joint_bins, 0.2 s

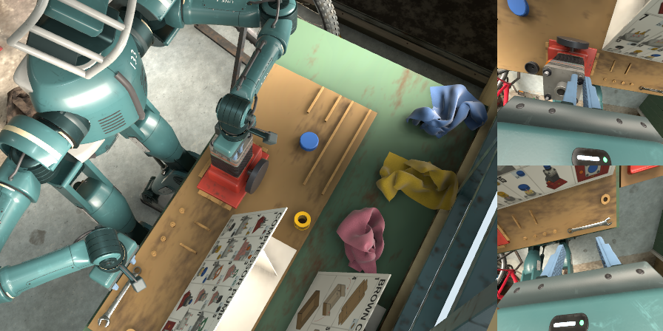R joints 91 86 -81 134 -82 97 -130, 302 -327 215, -1 1 -100, -3 -100 -1, 58. L joints 93 25 -81 109 97 -99 82, 384 48 238, -1 1 -100, -6 -100 -1, 12. Torso joints 385. Base. Camera 750 -527 1696, -20 35 -91, 87 48 -1

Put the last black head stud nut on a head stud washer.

128 128 128 128 128 128 128 134 127 128 127 128 127 129 128 1 128 128 128 128
